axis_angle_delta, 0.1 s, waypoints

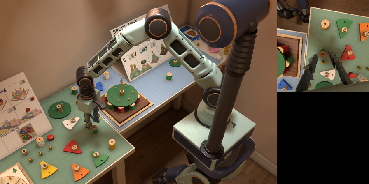R 393 369 69, -1 -1 -100, -43 90 0, 46. Base. Camera -401 780 1125, 54 -46 -70, -65 -76 0

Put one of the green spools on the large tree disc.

position: 0.0 0.0 -2.3; rotation: 0.63 -0.64 -0.45 0.1; gripper: 4.7
base: 0.0 0.0 0.0
